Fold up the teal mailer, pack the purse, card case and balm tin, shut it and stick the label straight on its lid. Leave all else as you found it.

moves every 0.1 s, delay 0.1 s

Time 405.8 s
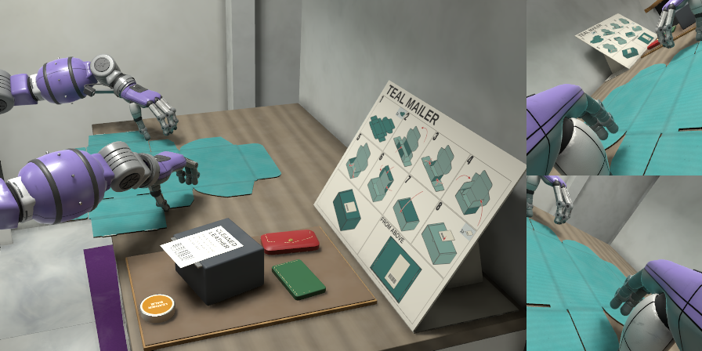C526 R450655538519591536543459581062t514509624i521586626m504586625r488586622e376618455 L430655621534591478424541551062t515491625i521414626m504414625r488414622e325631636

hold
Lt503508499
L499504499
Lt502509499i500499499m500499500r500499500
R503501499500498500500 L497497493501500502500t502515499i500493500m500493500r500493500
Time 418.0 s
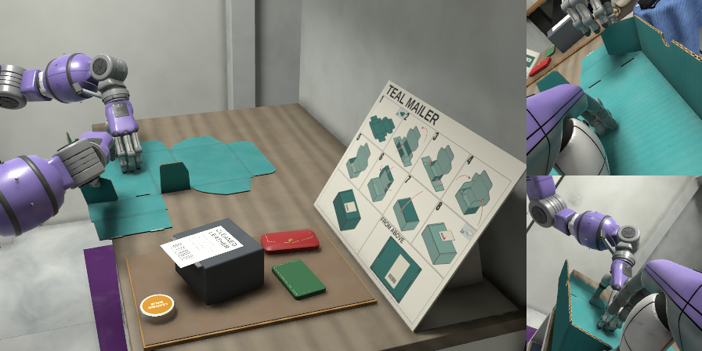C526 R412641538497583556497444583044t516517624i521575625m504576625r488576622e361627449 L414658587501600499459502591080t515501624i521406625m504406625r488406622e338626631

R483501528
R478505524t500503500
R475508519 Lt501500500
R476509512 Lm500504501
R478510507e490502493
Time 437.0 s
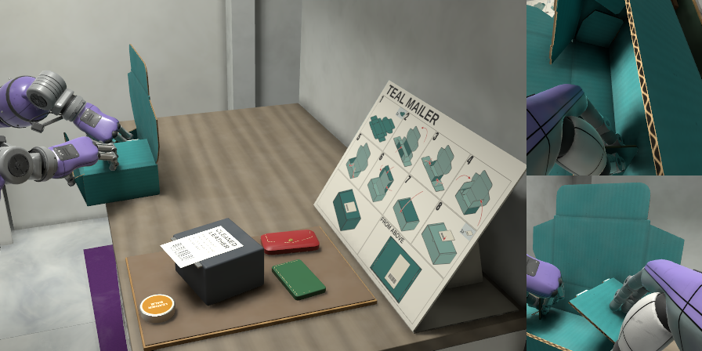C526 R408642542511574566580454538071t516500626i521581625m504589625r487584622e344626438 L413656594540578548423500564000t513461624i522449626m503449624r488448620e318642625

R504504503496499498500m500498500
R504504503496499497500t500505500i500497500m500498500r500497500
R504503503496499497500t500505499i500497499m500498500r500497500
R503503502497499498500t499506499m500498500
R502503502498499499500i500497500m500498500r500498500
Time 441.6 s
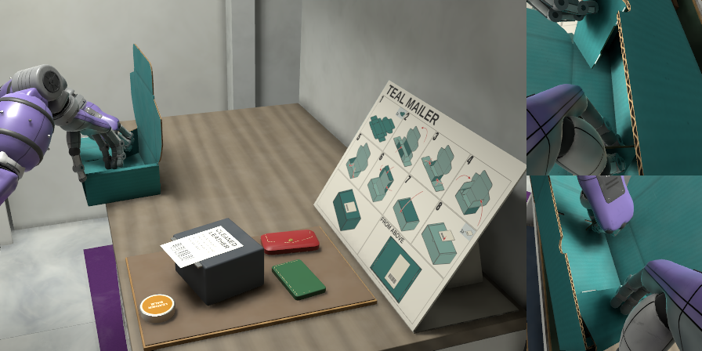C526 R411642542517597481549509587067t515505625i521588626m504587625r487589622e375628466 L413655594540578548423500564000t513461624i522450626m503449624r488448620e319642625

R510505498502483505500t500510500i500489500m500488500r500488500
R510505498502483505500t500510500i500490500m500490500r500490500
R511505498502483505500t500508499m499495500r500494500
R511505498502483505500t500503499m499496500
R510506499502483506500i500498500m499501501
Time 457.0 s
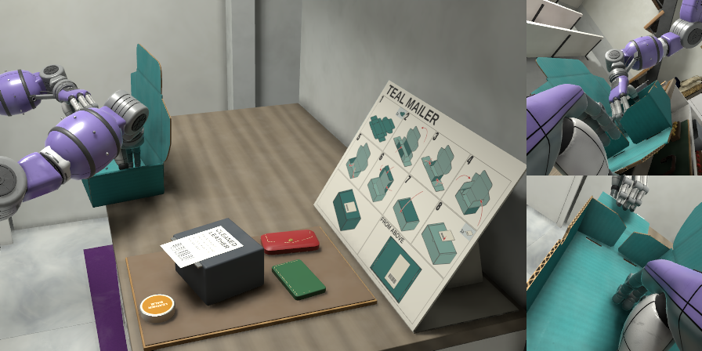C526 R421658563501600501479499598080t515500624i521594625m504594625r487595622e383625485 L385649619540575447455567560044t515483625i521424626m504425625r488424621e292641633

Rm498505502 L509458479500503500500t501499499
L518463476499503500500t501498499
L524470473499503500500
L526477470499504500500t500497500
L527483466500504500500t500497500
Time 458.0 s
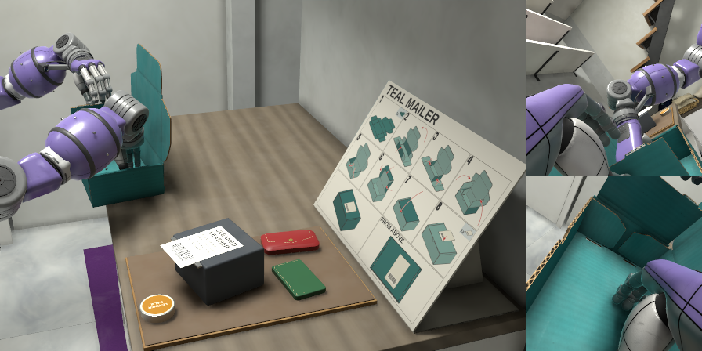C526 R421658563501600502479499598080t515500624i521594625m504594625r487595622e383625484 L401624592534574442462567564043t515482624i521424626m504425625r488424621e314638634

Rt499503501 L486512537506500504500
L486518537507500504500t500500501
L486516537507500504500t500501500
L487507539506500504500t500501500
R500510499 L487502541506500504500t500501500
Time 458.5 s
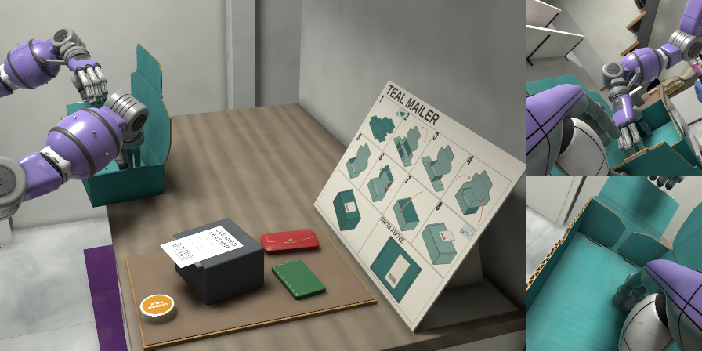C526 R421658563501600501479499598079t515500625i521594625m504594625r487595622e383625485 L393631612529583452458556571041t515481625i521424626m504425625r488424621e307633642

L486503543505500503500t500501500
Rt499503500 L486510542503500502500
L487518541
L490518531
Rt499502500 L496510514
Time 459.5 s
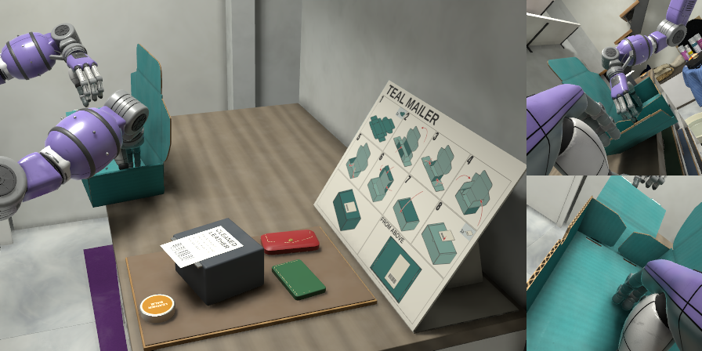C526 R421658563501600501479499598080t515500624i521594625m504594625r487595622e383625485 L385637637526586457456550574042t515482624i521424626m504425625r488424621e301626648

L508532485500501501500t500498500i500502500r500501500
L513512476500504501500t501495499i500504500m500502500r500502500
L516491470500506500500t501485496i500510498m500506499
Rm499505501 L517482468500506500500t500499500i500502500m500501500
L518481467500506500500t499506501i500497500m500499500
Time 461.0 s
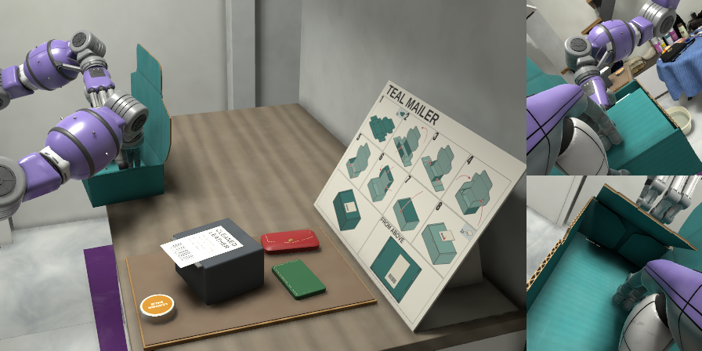C526 R421658563501600502479499598080t515499624i521594625m504594625r487595622e383625484 L402640598513595470463532587031t515477624i521431624m504430625r488429621e322630638

L504517494517500508500i501497501
Rt499502501 L503520495516501507500i500497501
L503522496512502505500i499500500
L502525497510503505500i500501500
L502525498509503504500m500501501
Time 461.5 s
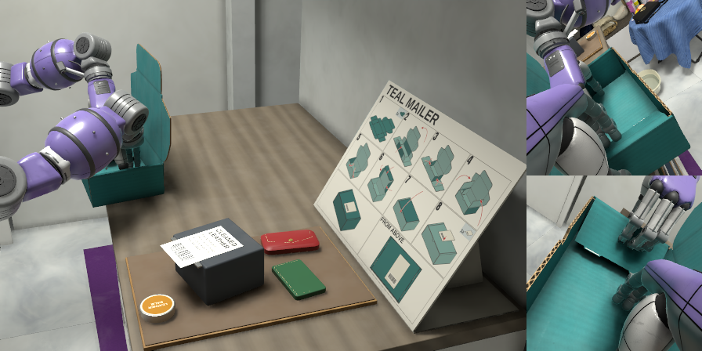C526 R421658563501600501479499598079t515500625i521594625m504594625r487595622e383625485 L403647595502600495463505593034t515477624i521428626m504427625r488429621e330627637

L502519499506503503500i500502500m501502501
L501510500503501502500
Li500503500m500502500
Rt499501500 Lm500502499
hold
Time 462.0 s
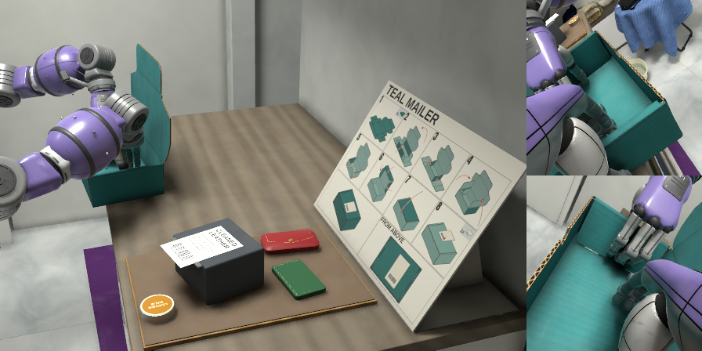C526 R421658563501600501479499598079t515500625i521594625m504594625r487595622e383625485 L403655594498600505466495594033t515477624i521429626m504428627r488429621e332627635

Li500502499
Rt500501499 Li500503499m500502499
Lt500496500i500502499r499504500
Li499500500
L501501502t500496500i500499500m500501500r500504500
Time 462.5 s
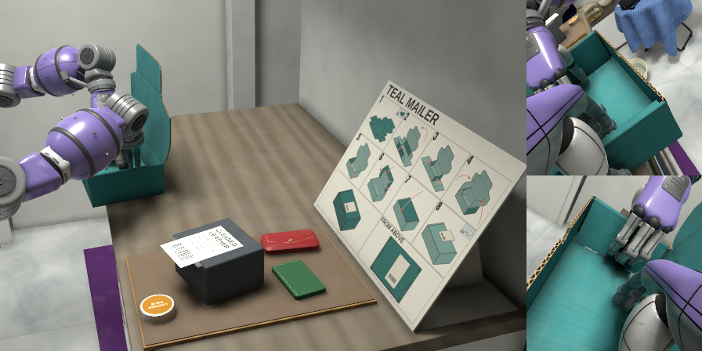C526 R421658563501600502479498598080t515500624i521594625m504594625r487595622e383625484 L403655594498600505466495594030t515475624i521430625m504430625r487431621e332627635

L501501502501500500500t500497500r500504500
L501501502t500497500r501500500
L500501502t500497500r500499500
Rt499501501 Lt500497500i500499500
L501501502t500497500
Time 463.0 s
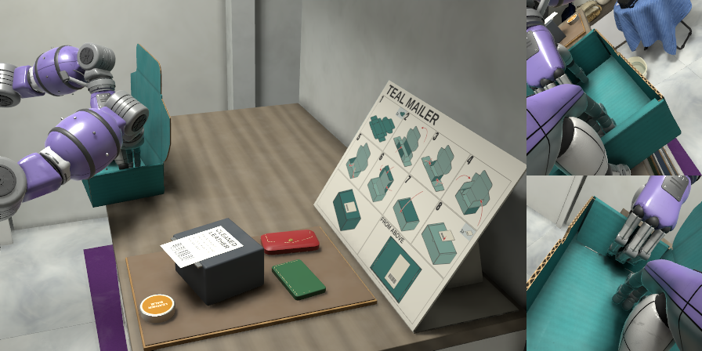C526 R421658563501600502479498598080t515500624i521594625m504594625r487595622e383625484 L403655595498600506466494594026t515470624i521428625m504429626r488432622e332627635

L501501502501500501500t501500500i500501500
L501501502t502486495i499509498m500506498r500503499
Rm499505500 L501501502497500499500t503472488i499518495m500511496r500505499
L500500504493500497500t504466483i499522493m500513495r501506498
L500498504491500497500t504468484i500519494
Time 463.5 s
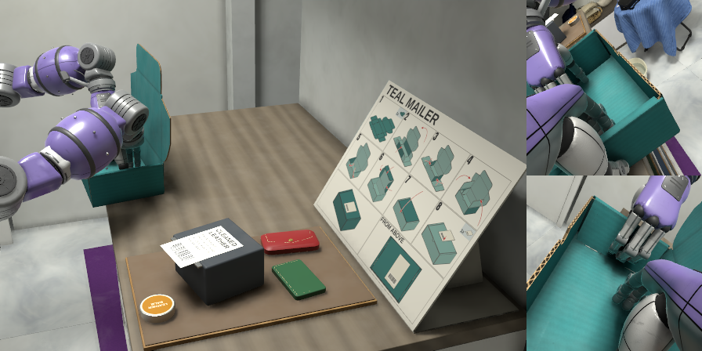C526 R421658563501600501479499598080t515500625i521594625m504594625r487595622e383625485 L403655596499600503466497594020t515466623i521431625m504431625r487433621e332627636

L501497503490500497500t504470486i500519494m500512496r501506499
L501495501490500496500i499517495
Rt500502500 L501495499490500496500t503476488i499514496m500507499
Rm500505502 L501495500490500496500t503475487i499515495m501507498r500502500
Rt500503500 L501495501490500496500t503474486i500516494m501508497
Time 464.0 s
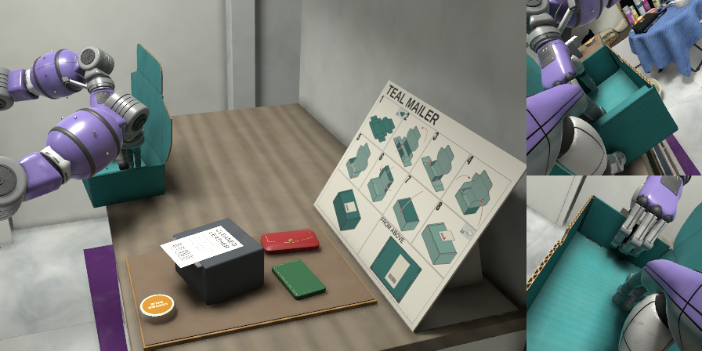C526 R421658563501600501479499598081t515498624i521594625m504594624r487595622e383625485 L402654597505599486466515593003t516458621i520439624m504439624r488438620e326630637

L501495500492500497500t503473486i500517493m501509496r500503499
L501496499496500498500m500510496
Rm499505502 L501496499498500499500
L501496499498500499500r500503499
Rt500504501 L502498498503500501500
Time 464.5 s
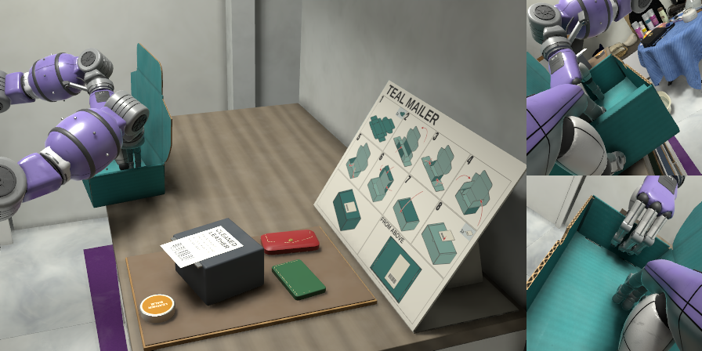C526 R422658563501600502479498598081t515498624i521594625m504594625r487595622e383625484 L402654597508597477467524591003t516457621i522439624m504439624r488439621e323631637

L502500497510500503500
L502501496513500505500
L502503496514500506500
L502505495515500506500
L502508495515500506500
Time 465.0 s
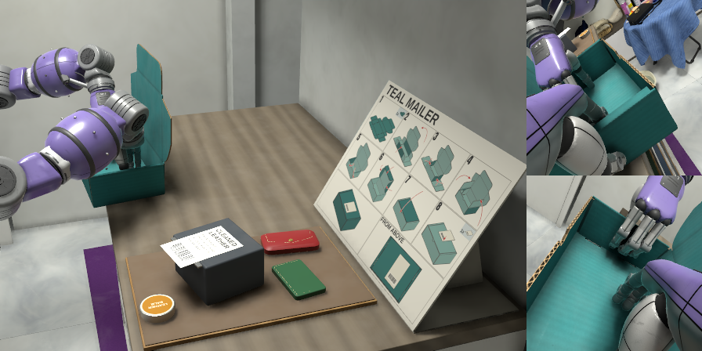C526 R421658563501600502479499598080t515499625i521594625m504594626r487595622e383625484 L402655597501600497466503594003t516458622i522440624m504440624r488440620e328629637

L502508497511500505500i499515495m501509496
Rt501504500 L501508498
hold
hold
L501506499499500500500t502473487i498512495m500507497
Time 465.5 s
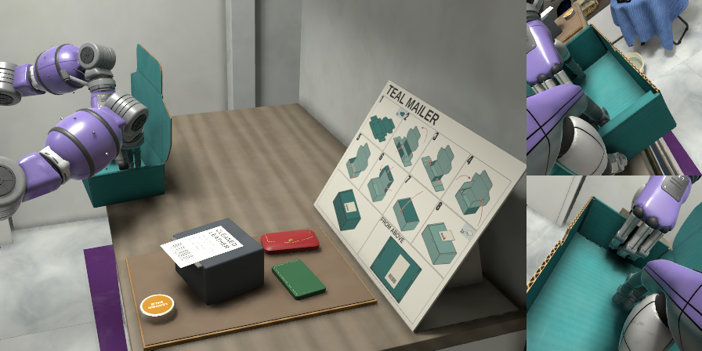C526 R421658563501600502479498598080t514499624i521594625m504595625r487595622e383625484 L403655597497600509466490594003t516459622i522441624m505441623r488441620e333626636

L501504498498500500500t501487495i499506498m500503499
L501502498498500500500t500500499i501500500m500499500r500499500
L502500497498500500500t500501500i501499500
Rt502505501m500504501 L501498497497500499500i501498500m500498500r500497500
L501497498497500499500t500499499i500497500m500497500r500497500
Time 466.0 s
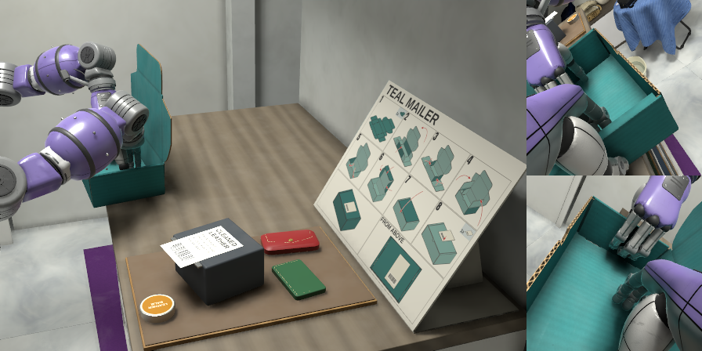C526 R422658563501600502479498598080t515499624i521594625m504595625r487595622e383625484 L403654596498600505466494594009t516464623i522440624m504440623r488440620e332627636

L501498499t500500498i500495500m500496500r500496500
Li500498500m500498500r500498500
Li500501500m500501500
Lt501497499m500501500
L501497501499500500500
L500480502496500499500t501496499i500501500
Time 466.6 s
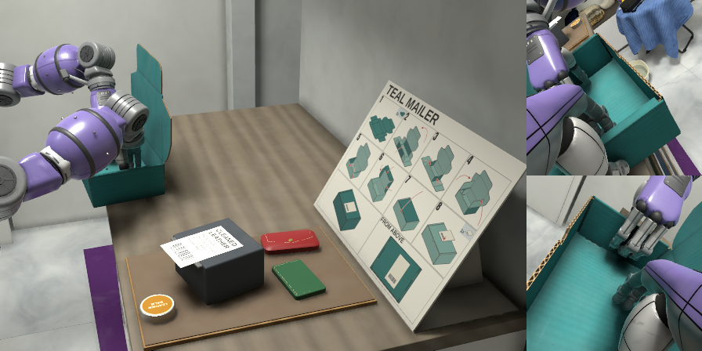C526 R422658563501600502479499598080t515499624i521594625m504595625r487595622e383625484 L403654595499600503466496594014t516467622i522438624m504438623r488436620e332627636

L499463504493500497500
Rm499503500 L497463510492500497500t500496499
L495476515493499498500
L497493512495498498500t499504502i500498501m500499501r500499501
L499508505t499508502i499497501m500497501r500498501
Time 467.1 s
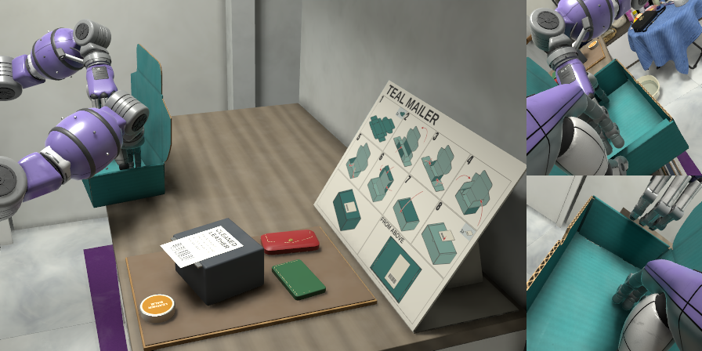C526 R422658563501600501479499598080t515499624i521594625m504595625r487595622e383625485 L402639599503600492465509593010t516463622i522438624m504438623r488436620e330624640

L500512502t499508502i499497501m500497502r500498501
Rm500502501 L501512501i499497500m500497501r499498501
L501513501t500503501i500497501
Rm500502502 L501516501r500499500
L501516501i500496502m499498501
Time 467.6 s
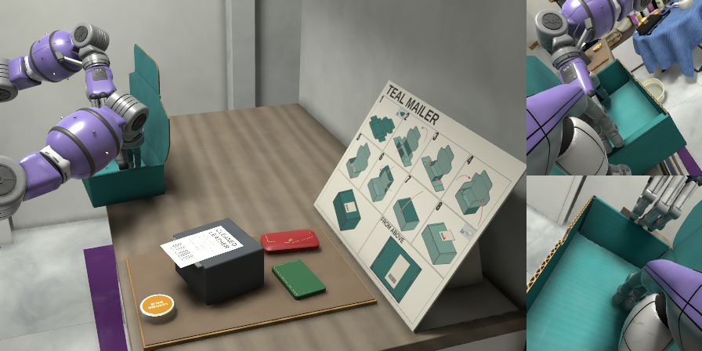C526 R421658563501600501479499598080t515500624i521594625m504595625r487595622e383625485 L401641600505599489464512593021t515472624i521436624m504435624r487434622e328625640

hold
Lm499498502
Li500495503
Rm500501501 Li500494503
Lm500497502
Rm501501501 L501513502t500502500i499490502m500495502r500498500
L500496502501498503500t500508500i499483502m500488502r500492500
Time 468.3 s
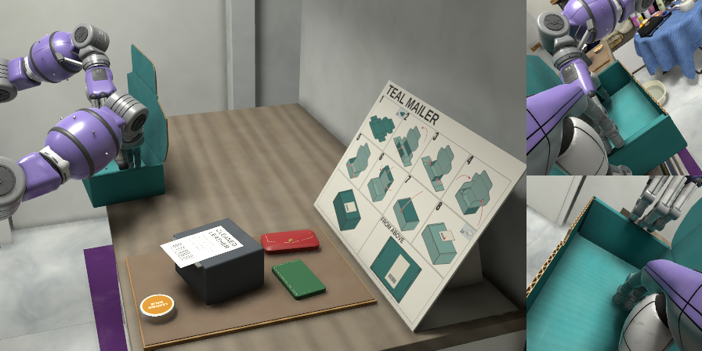C526 R421658563501600502479499598080t514499624i521594625m504595625r487595622e383625485 L401641600505599488465513593022t515473625i521437625m504435625r488433621e328625640

L499480503499495504500t500513500i499476501m500481501r500487500
Rt502505501 L499478504496491504500t500516500i500482499m500481499r500486501
L497489507493487506500t500517500i501488499m500485499r500484500
L496498508492485506500t500515500i501492499m500489499r500485500
L497499508491485506500m500494500
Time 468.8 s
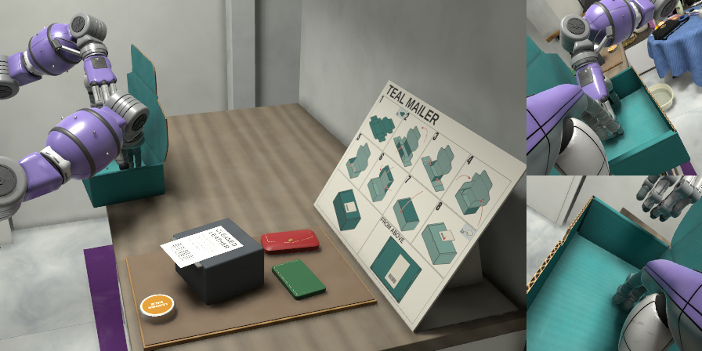C526 R422658563501600501479499598080t515499625i521594625m504595625r487595622e383625485 L400634601501599484454515588060t515488625i520412626m504413626r488418622e327624642

L497499508490485507500
Rm499501501 L497499508491485507500
Rt501505500 L496499508491486506500
L496499508491486506500
L496500508491485506500
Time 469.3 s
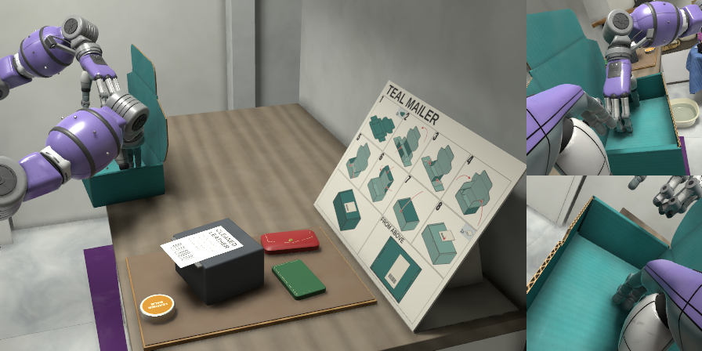C526 R422658563501600501479499598080t515499625i521594625m504594625r487595622e383625485 L397633605495593465427521566080t515500625i521406625m504405626r488406622e319626644

L496500508491485506500
L496500508491486506500
L496499508490485507500
L496499508490485507500
L496500508491485506500
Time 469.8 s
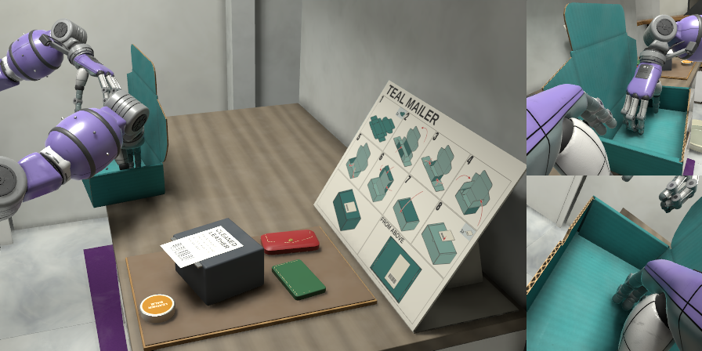C526 R422658563501600502479499598080t515499624i521594625m504594625r487595622e383625485 L395632608496586450411521542080t515500625i521406625m504405626r488406622e310629645

Rt502506501 L496500507491486506500
L495500508491486507500
L495500508491485507500
L495500507491485506500
L495500507491486506500
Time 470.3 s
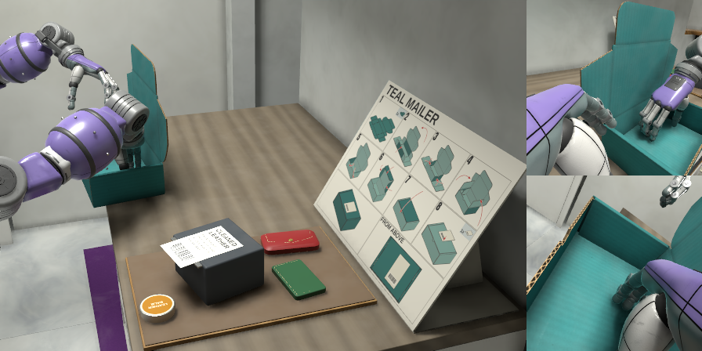C526 R422658563501600501479499598080t515499624i521594625m504594625r487595622e383625485 L392631612504575434401512508080t515500625i521406625m504405626r488406622e300631645

Rm500500501 L498500508491486506500
L509501513492487505500
Rt501506501 L521504518494489505500
L534506522496495503500
L540507522
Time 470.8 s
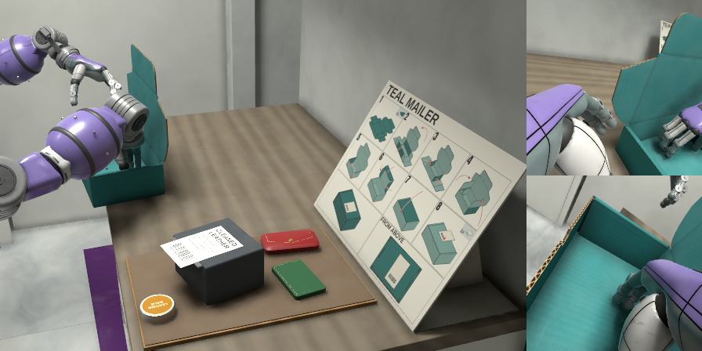C526 R422658563501600501479499598080t515499624i521594625m504594625r487595622e383625485 L396631618514565425402501482080t515500625i521406625m504405626r488406622e297631644

L527504514
Rt501507501 L509502504
Rm499500501 L501501501501499500500
hold
hold
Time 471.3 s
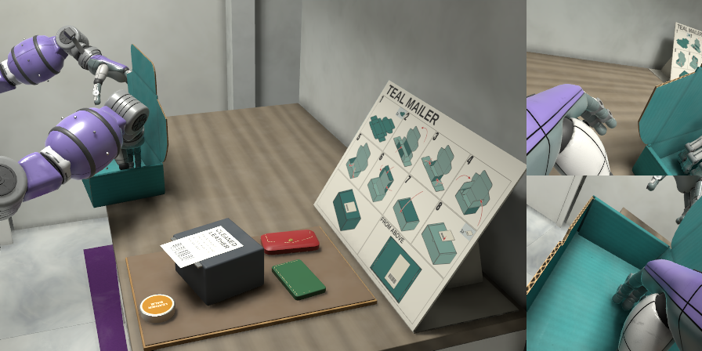C526 R422658563501600501479499598080t515499625i521594625m504594625r487595622e383625485 L407632624514564424402500481080t515500625i521406625m504405626r488405622e308630644

L501501500
hold
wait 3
L507504482
L511506466
Rt502507500 L502504466
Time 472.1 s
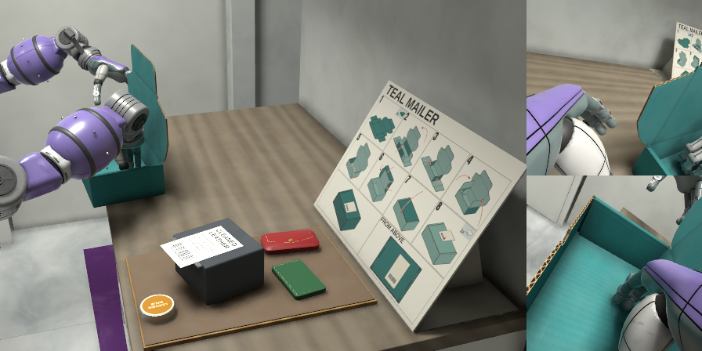C526 R421658563501600501479499598080t515499625i521594625m504594625r487595622e383625485 L407633621515564425402499481080t515500625i521406625m504405626r488405622e308631643

L490503475
L484503479
Rm500499502 L484502480
Rt501506501 L490501478i500504501
L496501474i501506501
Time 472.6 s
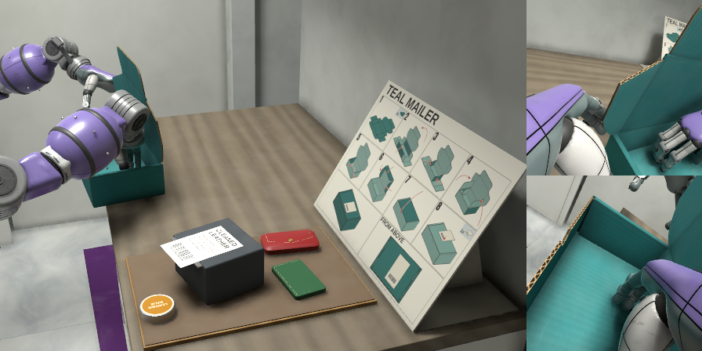C526 R422658563501600501479499598079t516500624i521594625m504594625r487595622e383625485 L403634607515564425402500480082t515500625i520401624m503405626r488405622e303635640

L504500474i502507502
Rm500501501 L509499477
L508499485i503506501
Rt500505501 L503501495i503502500
L495501509
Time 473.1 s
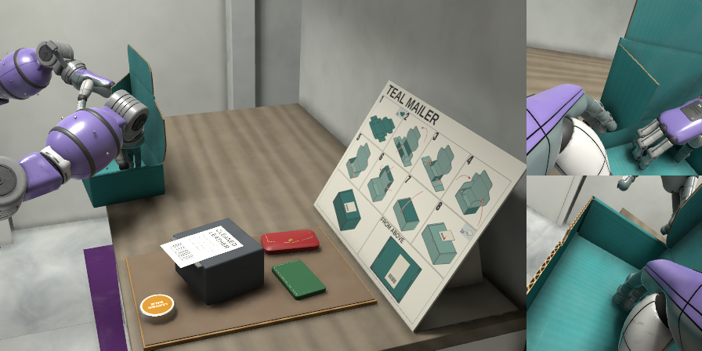C526 R422658563501600501479499598078t516501624i521594625m504594625r487595622e383625485 L403634596515564425402500480078t515500625i520409626m504405626r488405622e306637637

Rt500504500m499501501 L485500518i502498500
Rt500503500 L469497515i501497500
R499506498 L458494507501501500500i500497500
R498488496 L462494498504503500500
R497467494499499501500t500502500 L475495490508506500500i499498500
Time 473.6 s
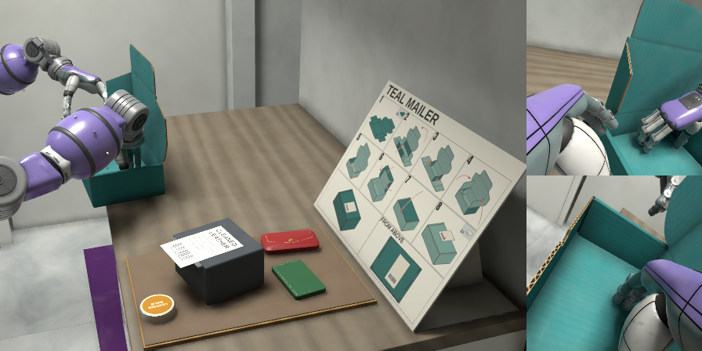C526 R421658563501600501479499598078t515501624i521594625m504594625r487595622e383625485 L394633602515564425402500480078t515500625i523408626m504405626r488405622e293635641

R498451494t500497500 L494497484512508499500
R499451493500500501500m501499499 L509499480515509499500
R501462489501504504500t500497500 L515500478516510499500
R504475484502509508500 L516501477516510499500
R505488482503512511500t500499500 L516501477516510499500
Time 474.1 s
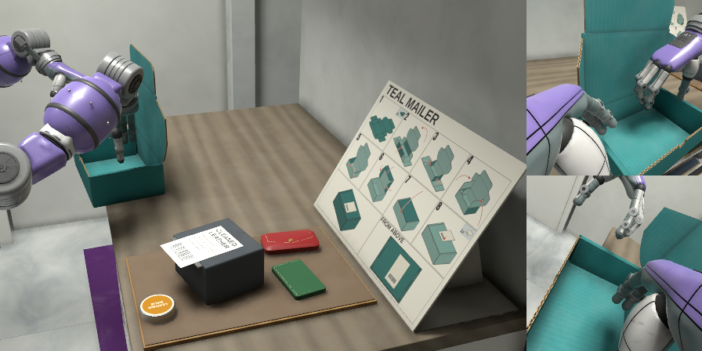C526 R420637559498600501481498598079t515500625i521594625m504594626r487595622e388618482 L388632594507580441400505496080t515500625i522406626m504405626r488405622e299631645

R506495482504513511500 L516500477516510499500
R506499483504513511500 L515501477515510499500
R506499483504514511500 L515501477515509498500
R506499482504514511500 L515501477516509498500
R506499482504513510500 L515501477516510499500
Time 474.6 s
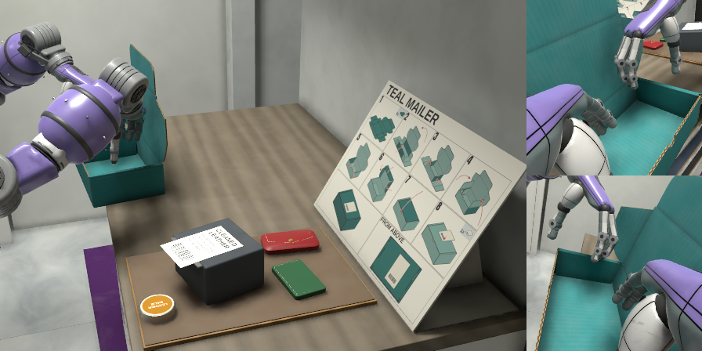C526 R423633549479597512507490599080t515499625i521594625m504594625r487595622e385619474 L396633582500594467402506516080t515500625i522406626m504405626r488405622e321629640

R506500482503513511500 L515502476516510499500
R506500483503514511500 L516503477515509498500
R506499483504514511500 L523508478513508498500
R506499482504513510500 L529515480510506499500
R506500482504514510500 L528528486505503500500
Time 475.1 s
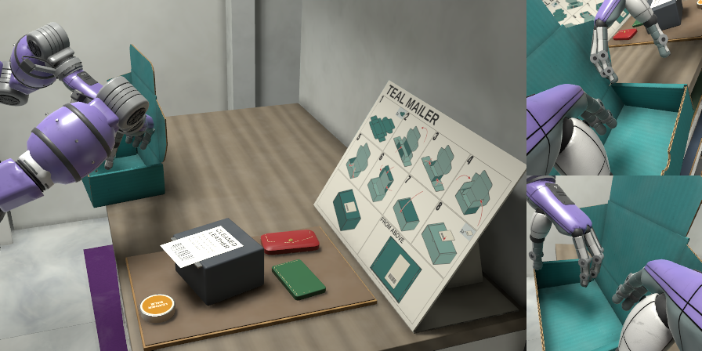C526 R425632540465590526535486593080t515499625i521594625m504594625r487595622e380621466 L406635570500600495406501534080t515500625i522406626m504405626r488405622e341625630

R505499482504514511500 L523539493
R505499483503513511500 L513543499
R505499483504513511500 L505542501
R505500482504514511500 L501534501
R505500482504514511500 L500523500500500499500
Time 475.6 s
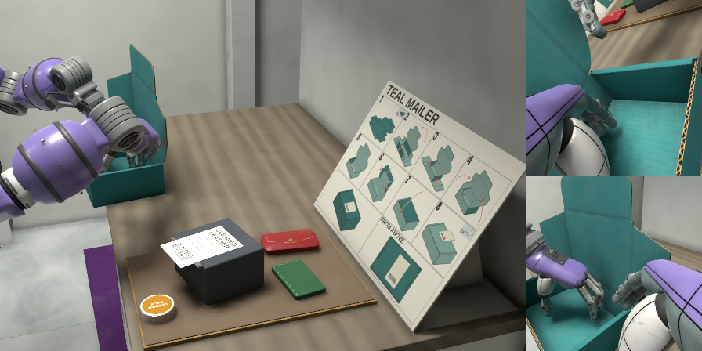C526 R428631531456579543560490579080t515499625i521594625m504594625r487595622e374623458 L416655566499600500407499537080t515500625i522406626m504405626r488405622e341629624

R505500482503513510500 L499511500
R508500483503513510500 L498510501
R519502490503511509500
R531505499503509508500
R541506509502505504500 Lm501498501
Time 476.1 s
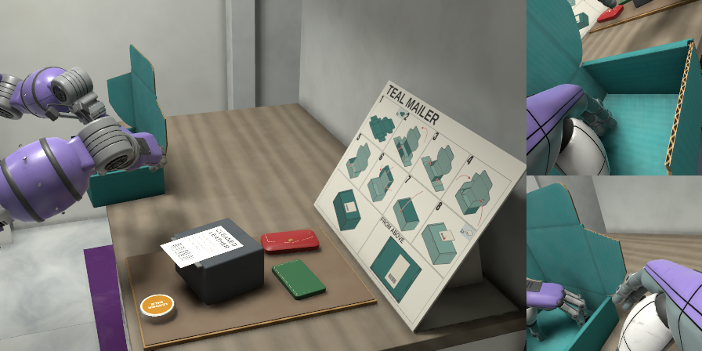C526 R431630523455568558578497563080t515499625i521594625m504594625r487595622e370623454 L416658566501600500407501537079t515501625i522406626m503407625r488405622e340631623

R543506514500502501500
R528504511 Lm501497501
Lm501497501
Lt500499500
Lm501496501
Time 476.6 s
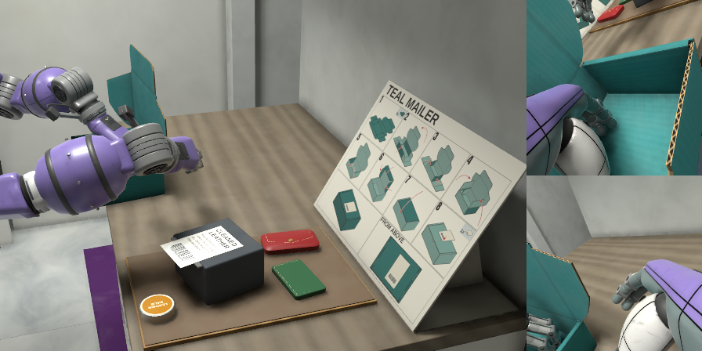C526 R448632527455564563582501558080t515499625i521594625m504594625r487595622e381619465 L416658566501600500407501537079t515501625i522406626m504407625r488405622e340631623

R500501503
R493502514 Li499500499m501496501
R485504525
R481504524 Lt500499500m501495501
R480504517
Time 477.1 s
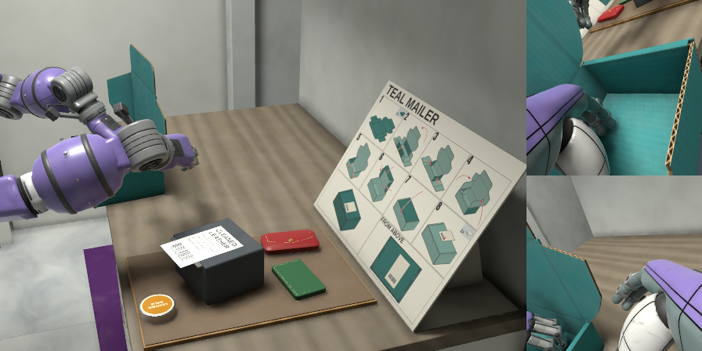C526 R444633532456564563582500558080t515499625i521594625m504594625r487595622e379622465 L416658566501600500407501537079t515501624i521406625m504407625r488405622e340631623

R480502506e488507488
R480501498e486505483
R479502499 Lm501495501
R479502504i501496501
R481501510 Lm501494501
